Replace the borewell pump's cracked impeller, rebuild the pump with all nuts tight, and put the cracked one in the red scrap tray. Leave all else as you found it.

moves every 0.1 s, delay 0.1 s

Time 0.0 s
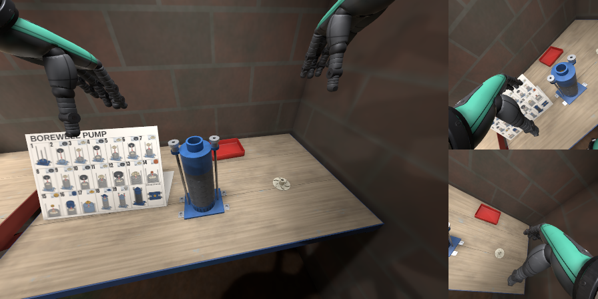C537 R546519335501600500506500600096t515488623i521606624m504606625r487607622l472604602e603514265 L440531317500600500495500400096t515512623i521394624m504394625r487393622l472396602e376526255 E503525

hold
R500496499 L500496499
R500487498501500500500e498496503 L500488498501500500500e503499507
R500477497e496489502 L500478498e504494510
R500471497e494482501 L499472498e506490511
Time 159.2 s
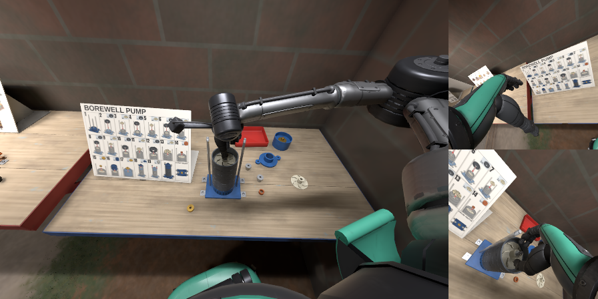C547 R502594334512599500501500600035t515521624i524572625m506572626r490540566l478539559e580532313 L407530298500600500534500406096t515512623i521394624m504394625r487393622l472396602e374535224 E480540

hold
hold
R500500500
hold
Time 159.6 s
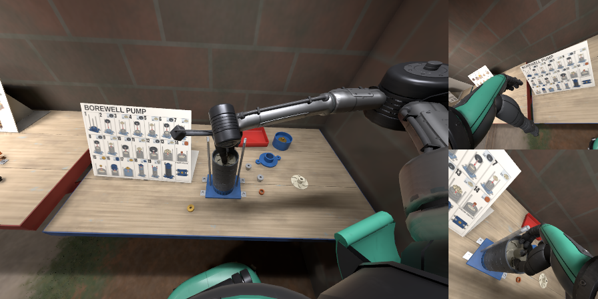C547 R502596334512599500501500600035t515521624i524572625m506572626r490540566l478539559e580533313 L407530298500600500534500406096t515512623i521394624m504394625r487393622l472396602e374535224 E480540

Rm500498499
Rt500506500i500494500m500493499
R501499500500499500500t500512500i500489500m500488500
R501499500500500500500t500511500i500488500m500488500
R500499500500502500500t500509500i500495500m500495500
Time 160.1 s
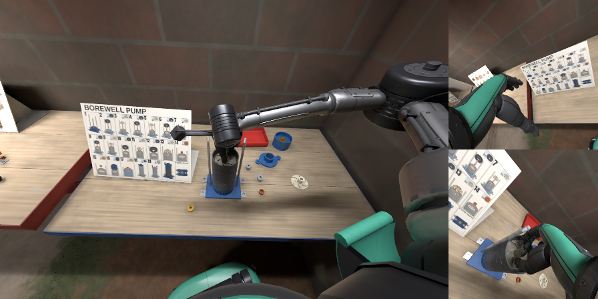C547 R502596334512599500500500600019t515529624i524564625m506563626r490540566l478539559e581533313 L407530298500600500534500406096t515512623i521394624m504394625r487393622l472396602e374535224 E480540

R500500500500501500500t500498500i500495500
R500500500500499500500t500507498i499498499m500496498r500500499
Rt501515495i499494498m500492497r500500497l501500498
R500500500500501500500t502521493i498493497m500490496
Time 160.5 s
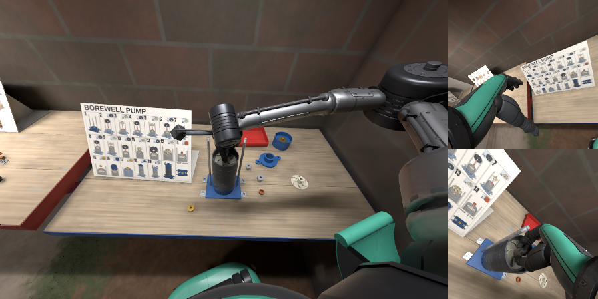C547 R502596334512599500501500600014t515530625i524559625m506560625r490540566l478539559e580533313 L407530298500600500534500406096t515512623i521394624m504394625r487393622l472396602e374535224 E480540

Rr500500497l501500497
R500499500500500500500t500514496i499495499m499492497r500500497
R500493500r500500497l500500498
R500483500r500500497l500500498
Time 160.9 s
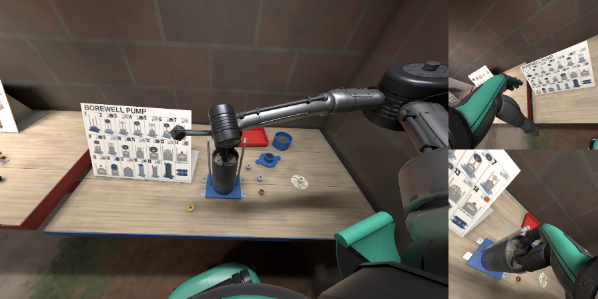C547 R502595334512599500501500600012t516532624i523558625m506560626r490540562l479539556e580532313 L407530298500600500534500406096t515512623i521394624m504394625r487393622l472396602e374535224 E480540

R500470500i499495498r500500497l500501498
R501458500e504481496
R500450500r500501498l500501498
R500448500t501515495m500491496r500501498l500501498
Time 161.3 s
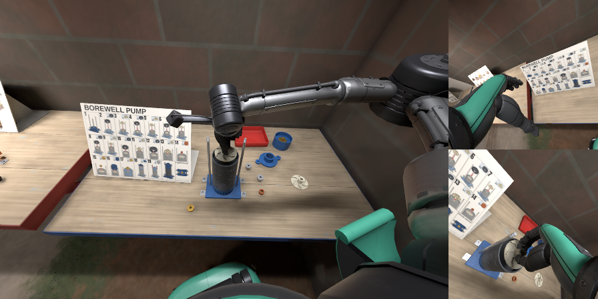C547 R502584334512599500502500600012t515532624i523558625m506560626r490540559l479540553e581528312 L407529298500600500534500406096t515512623i521394624m504394625r487393622l472396602e374535224 E480540

R511455506500501500500t501517495i499494498m500490496
R530466514500504500500t501518494m500489495r499501499l500501499
R547480521500506500500t501519493i499493497
R557494525500507500500t500513496i499496498m500491496r500501499e541509472
